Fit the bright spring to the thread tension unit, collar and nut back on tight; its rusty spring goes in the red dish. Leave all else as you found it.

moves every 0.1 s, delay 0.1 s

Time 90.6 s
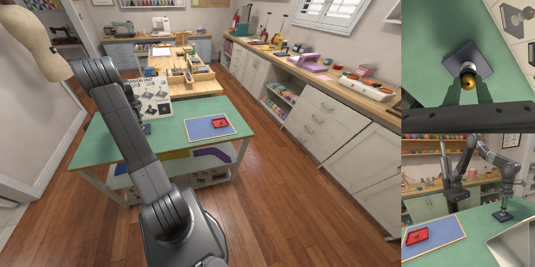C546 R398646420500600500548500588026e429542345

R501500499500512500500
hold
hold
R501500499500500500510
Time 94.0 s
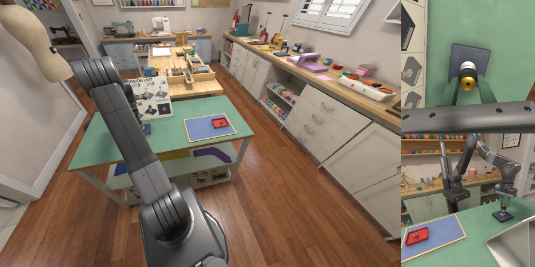C546 R398646420500600500565500424034e429542345

R500499499500445500500
R501499500500445500500
R501499500500445500500
R501499499500449500500
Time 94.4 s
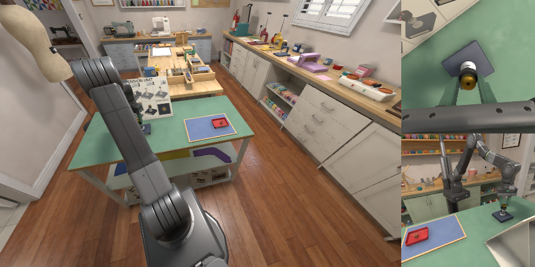C546 R398646420500600500600500496034e429542345

R501499499500468500500
R500499499500488500500
hold
R500500499500500500488
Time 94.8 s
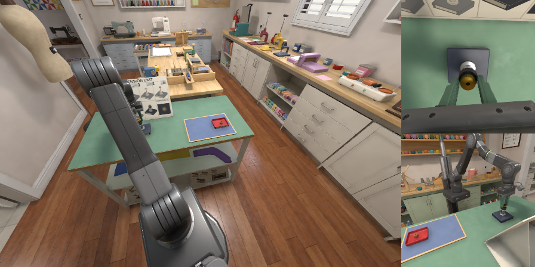C546 R398646420500600500594500535034e429542345

hold
hold
R501499499
hold
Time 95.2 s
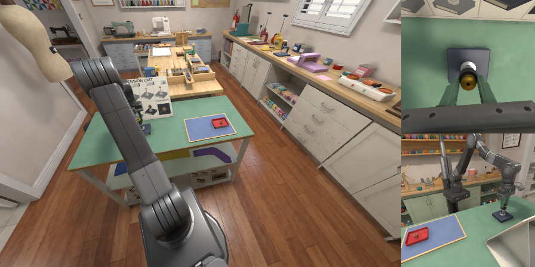C546 R398646420500600500594500535026e429542345

hold
R501499499500504501500
R501499499500523501500
R501499499500543500500
R501499499500553500500
